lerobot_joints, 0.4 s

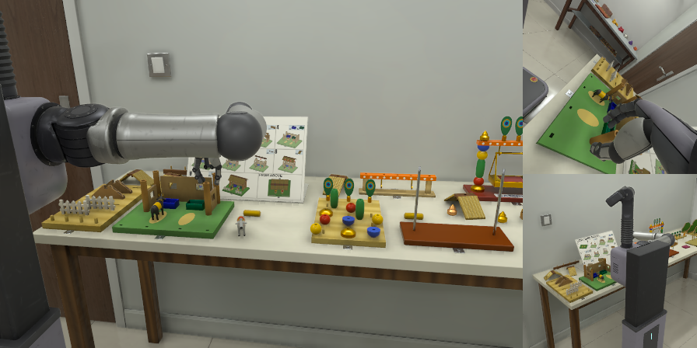R joints 105 91 71 110 -59 -67 -63, 395 -275 926, 0 0 -100, 27 96 0, 35, tips 13 15 105, 20 63 105, 6 63 106, -8 34 55. Torso joints 751. Base. Camera -631 -636 1296, 93 20 -32, 20 -98 -3
{"j1.pos": 105.3, "j2.pos": 90.6, "j3.pos": 70.9, "j4.pos": 109.6, "j5.pos": -58.8, "j6.pos": -66.8, "j7.pos": -63.0, "grip.pos": 43, "thumb_x.pos": 12.6, "thumb_y.pos": 15.3, "thumb_z.pos": 104.8, "index_x.pos": 19.6, "index_y.pos": 62.8, "index_z.pos": 105.2, "middle_x.pos": 5.6, "middle_y.pos": 62.7, "middle_z.pos": 105.5, "ring_x.pos": -8.2, "ring_y.pos": 33.9, "ring_z.pos": 55.4, "t1.pos": 750.9, "forward.pos": 0.0, "left.pos": 0.0, "turn_left.pos": 0.0}

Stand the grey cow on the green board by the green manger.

{"j1.pos": 103.4, "j2.pos": 86.4, "j3.pos": 68.2, "j4.pos": 94.5, "j5.pos": -52.7, "j6.pos": -80.9, "j7.pos": -92.1, "grip.pos": 43, "thumb_x.pos": 12.7, "thumb_y.pos": 15.2, "thumb_z.pos": 104.8, "index_x.pos": 19.6, "index_y.pos": 62.7, "index_z.pos": 105.2, "middle_x.pos": 5.6, "middle_y.pos": 62.8, "middle_z.pos": 105.5, "ring_x.pos": -8.2, "ring_y.pos": 33.9, "ring_z.pos": 55.5, "t1.pos": 750.9, "forward.pos": 0.0, "left.pos": 0.0, "turn_left.pos": 0.0}
